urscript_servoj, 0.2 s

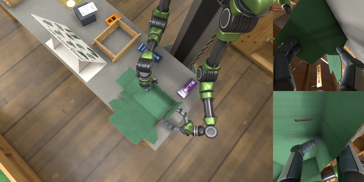R joints -41 20 88 11 -80 -154, 428 187 20, -42 22 -88, -85 -42 30, 0, tips 0 0 140, 12 14 145, -12 12 145. L joints 58 12 78 67 -95 -145, 454 419 75, 37 -93 6, 69 23 -69, 103, tips 0 59 146, 12 -63 146, -12 -58 146. Torso joints 567. Base. Camera 765 416 1167, -19 -22 -96, -84 53 5
servoj([-0.7099, 0.3520, 1.5296, 0.1915, -1.3987, -2.6818]) # right
rq_move(255) # right
set_thumb([0.000, 0.000, 0.140]) # right
set_index([0.012, 0.014, 0.145]) # right
set_middle([-0.012, 0.012, 0.145]) # right
servoj([1.0138, 0.2086, 1.3606, 1.1629, -1.6646, -2.5241]) # left
rq_move(47) # left
set_thumb([0.000, 0.059, 0.146]) # left
set_index([0.012, -0.063, 0.146]) # left
set_middle([-0.012, -0.058, 0.146]) # left
set_torso([0.567])
set_base([0.000, 0.000, 0.0000])

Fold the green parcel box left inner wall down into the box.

servoj([-0.7079, 0.3527, 1.5178, 0.1968, -1.3928, -2.6871]) # right
set_thumb([0.000, 0.020, 0.127]) # right
set_index([0.012, -0.008, 0.135]) # right
set_middle([-0.012, -0.008, 0.135]) # right
servoj([0.9611, 0.2853, 1.2733, 1.1410, -1.6455, -2.5874]) # left
rq_move(31) # left
set_thumb([0.000, 0.064, 0.146]) # left
set_index([0.012, -0.063, 0.147]) # left
set_middle([-0.012, -0.066, 0.146]) # left
set_base([0.000, 0.000, -0.0003])
